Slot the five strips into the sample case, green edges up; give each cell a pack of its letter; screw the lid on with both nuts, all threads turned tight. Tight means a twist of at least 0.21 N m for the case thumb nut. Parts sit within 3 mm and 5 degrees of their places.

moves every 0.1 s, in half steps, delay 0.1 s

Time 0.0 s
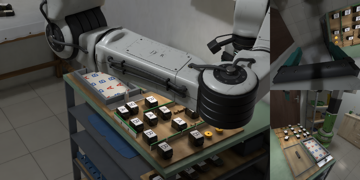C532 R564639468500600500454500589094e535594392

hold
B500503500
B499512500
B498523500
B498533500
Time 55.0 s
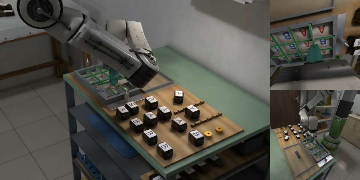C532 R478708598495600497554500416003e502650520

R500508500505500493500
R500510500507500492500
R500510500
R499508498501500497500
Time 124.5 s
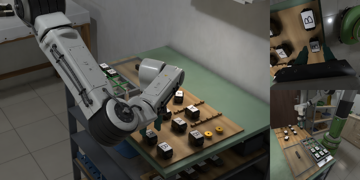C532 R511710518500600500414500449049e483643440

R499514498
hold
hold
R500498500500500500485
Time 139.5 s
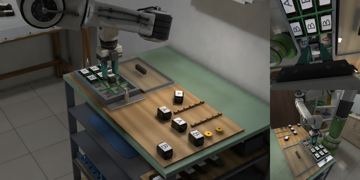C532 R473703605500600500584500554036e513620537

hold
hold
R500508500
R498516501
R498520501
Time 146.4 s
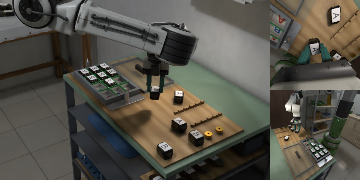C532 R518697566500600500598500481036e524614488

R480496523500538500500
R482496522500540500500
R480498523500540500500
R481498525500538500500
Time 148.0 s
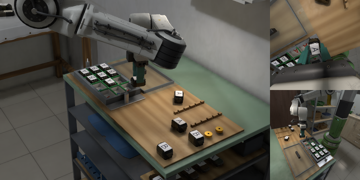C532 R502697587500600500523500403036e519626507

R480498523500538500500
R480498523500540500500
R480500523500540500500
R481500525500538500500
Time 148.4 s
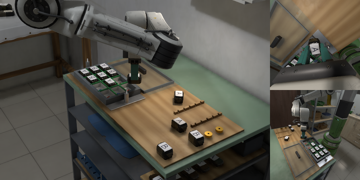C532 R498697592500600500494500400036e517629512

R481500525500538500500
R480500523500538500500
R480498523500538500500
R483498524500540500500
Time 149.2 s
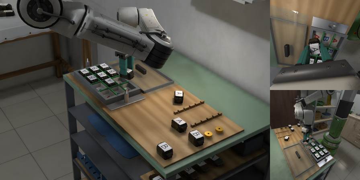C532 R491697603500600500441500419036e512634523

R479500529500538500500
R475504530500538500500
R477516530500530500500
R479526526502518499500
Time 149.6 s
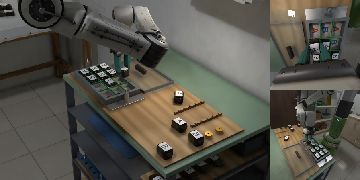C532 R486697609500600500421499439036e509636529

R488520515500508500500
hold
hold
R500498500
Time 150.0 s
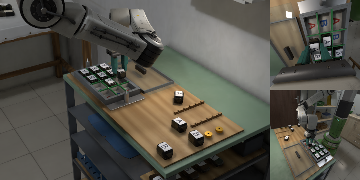C532 R484701612500600500416499446036e506638532

hold
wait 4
R500486500499500498500
R500474500496500496500
R499482498487500491500
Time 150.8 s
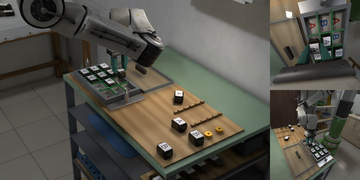C532 R484700612500600500416500446036e506638533

R499500498480502488500
R501514497483502488500
R503520496487500491500
R501516497493500495500
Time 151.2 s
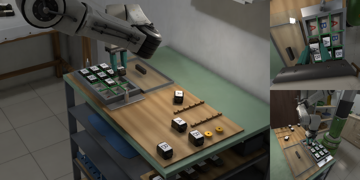C532 R484699612507599489415500447036e505634540

hold
hold
hold
hold
R500504500
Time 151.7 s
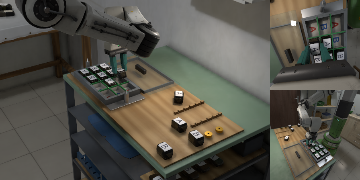C532 R484701612509599486415500447036e504634542

R500512500
R500526500
R503534501
R503534501
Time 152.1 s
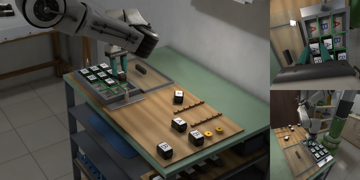C532 R484705612509599485415500447036e503635542

R500528500
R499520498
R499512498500500500503
R499504498
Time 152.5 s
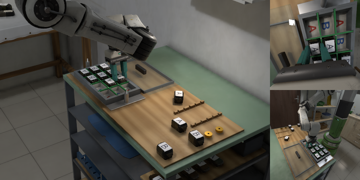C532 R484710612509599486416500446036e501638542

hold
hold
hold
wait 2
R499500498507500505500
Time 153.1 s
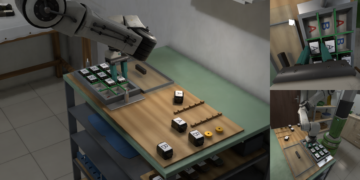C532 R484711612509599486415500447039e501638542

R501502497516500510500
R503502496520500512500
R502502499520498512500
hold
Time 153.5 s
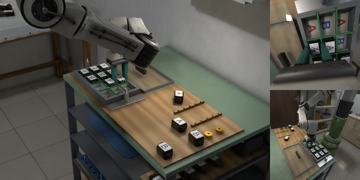C532 R484711611502600496416500446039e503640535

R500500500504500503500
hold
R500498500500500500495
hold
hold
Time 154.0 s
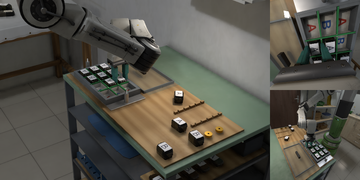C532 R484711611500600500416500446039e504642531

hold
hold
R499500503
R496500506
hold
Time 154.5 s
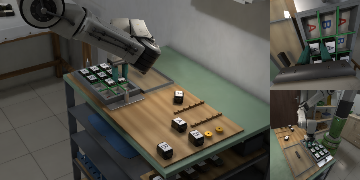C532 R484711611500600500416500446036e504642532

R498500501500500500503
hold
hold
hold
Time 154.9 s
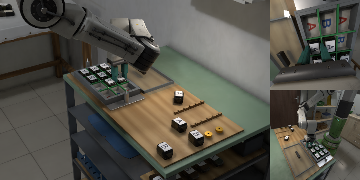C532 R484711612500600500416500446036e503642532

hold
hold
R501476497
R505454493500500500510
R524442468e525488465
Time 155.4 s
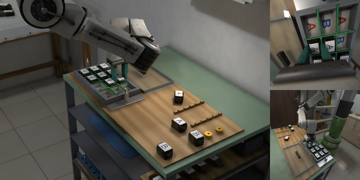C532 R484710612500600500416500446039e504641532

R544448440500502500500
R558466419
R562484410498502501500
R564496410498504501500
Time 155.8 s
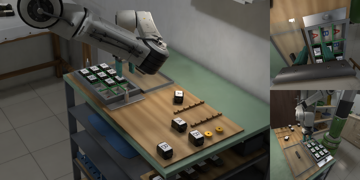C532 R492700601500600500415501447049e510639520

R566498409
R566500409500502500500
R566500409500502500500
R564500410
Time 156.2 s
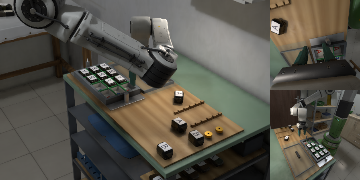C532 R505699582500600500414500448049e513639499

R563500408498504501500
R566498409
R566500409
R564500410500502500500
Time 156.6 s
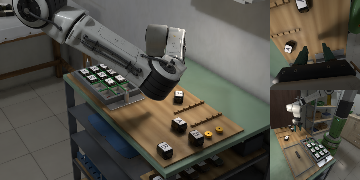C532 R519699562500600500413500450049e512636480

R564500410500504500500
R566498409
R566498409500502500500
R566500409499504498500
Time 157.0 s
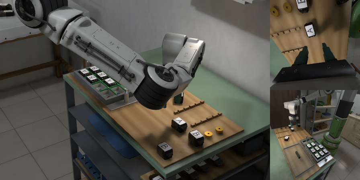C532 R532699543500600500412500452049e509633464

R564504410
R562516413498502501500
R556528420500502500500
R537538445
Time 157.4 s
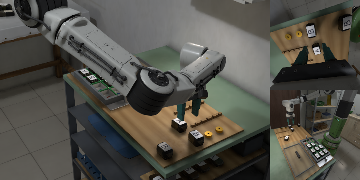C532 R546700524500600500412500453049e505629453

R520540472
R507526492
hold
hold
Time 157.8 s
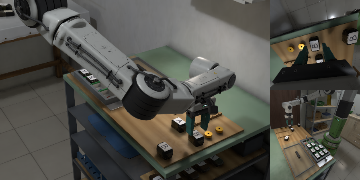C532 R551708516500600500411500454049e503631451

hold
R500500500
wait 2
R500510500
R502522499e495516507
R500526500
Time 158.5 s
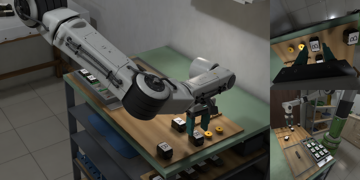C532 R551709516500600500411500454049e503632451

R500522500
R500512500
hold
hold
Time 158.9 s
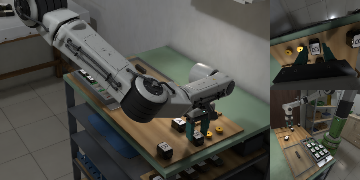C532 R551713516500600500411500454049e502634453

R499500498500500500485
hold
hold
hold
hold
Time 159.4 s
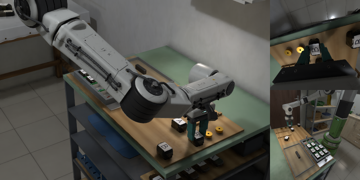C532 R551713516500600500411500454037e502634453

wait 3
R500474500
R497450504500496500500
R488434513500486500500
R476434523500474500500
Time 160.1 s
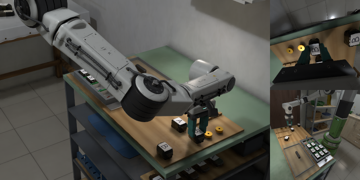C532 R551708516500600500412500453036e502632451

R470448529500464500500
R466464530498460501500
R466476530498460501500
R464482531501460502500
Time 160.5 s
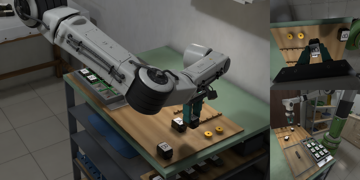C532 R546697522500600500425500434036e505626450

R463486532501460502500
R462488535500460500500
R462490535500460500500
R463492534500462500500
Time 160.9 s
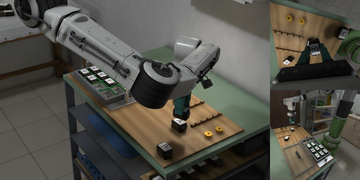C532 R538694529500600500447500415036e508623453

R463494534500462500500
R462496535500460500500
R462498535501460502500
R462498535501460502500e513502525
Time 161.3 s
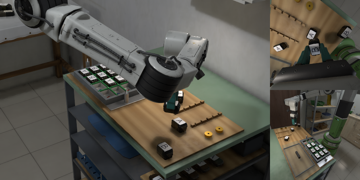C532 R530693536500600500474500403036e511622457

R462498535500460500500e513502527
R460500536500460500500
R462500535500460500500
R462500535500462500500
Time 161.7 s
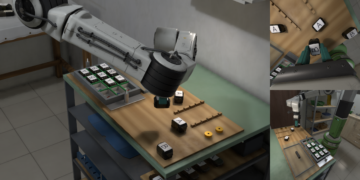C532 R522693544500600500503500400036e514622462

R462498535500462500500
R462498535500460500500
R462498535500460500500
R462500535500460500500
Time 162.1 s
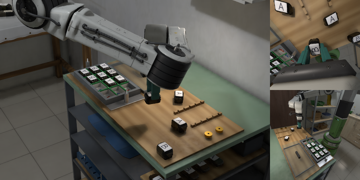C532 R514693551500600500532500405036e517620470

R462500535501460502500
R462498535501460502500
R462498535500462500500
R462500535502462499500
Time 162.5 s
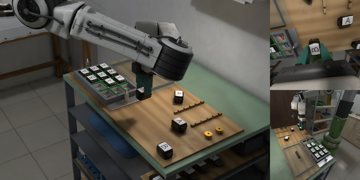C532 R506693559500600500558500418036e520619479

R462500535502460499500
R462498535500460500500
R462498535500460500500
R463500534500460500500
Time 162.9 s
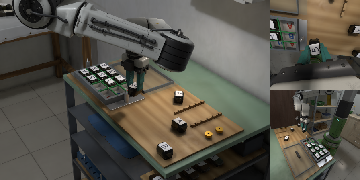C532 R498693566500600500579500438036e523618489

R462500535500460500500e500502549
R462498535500462500500
R462498535500462500500
R462500535500460500500
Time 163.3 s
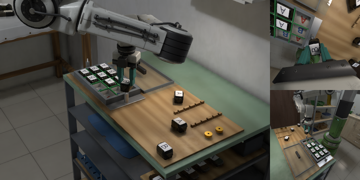C532 R490693574500600500593500463036e523618499

R462500535500460500500
R461498533501460502500
R462498535501460502500
R462500535500460500500
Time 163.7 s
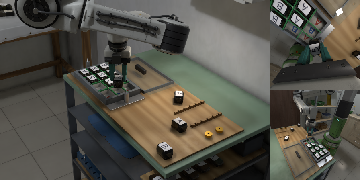C532 R482693581500600500600500492036e523617511

R462500535500460500500
R462500535500462500500
R462500535502462499500
R462502535502460499500
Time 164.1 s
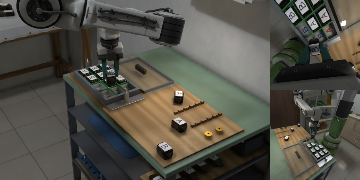C532 R474693588500600500598500521036e520616523

R462510535500460500500
R460518536500462500500
R466532530500472500500
R477540521500484500500
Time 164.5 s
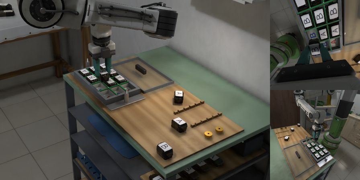C532 R466695596500600500588500548036e516616534

R489528510
hold
R500500500
hold
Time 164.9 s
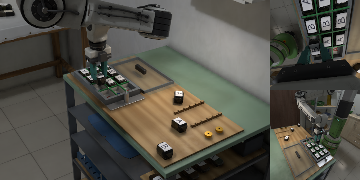C532 R463701599500600500584500554036e513619538

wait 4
R500498500
hold
hold
hold
R500506500
R500516500
R499530498
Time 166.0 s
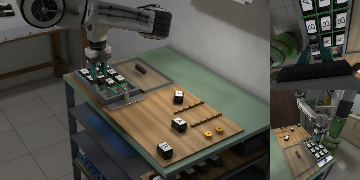C532 R463701599500600500584500554036e513619538

R499536498e491528496
R497536499
R500528500
R500518500
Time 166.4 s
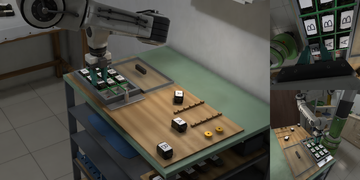C532 R463708599500600500584500554036e512624538

R503510501500500500503
hold
hold
hold
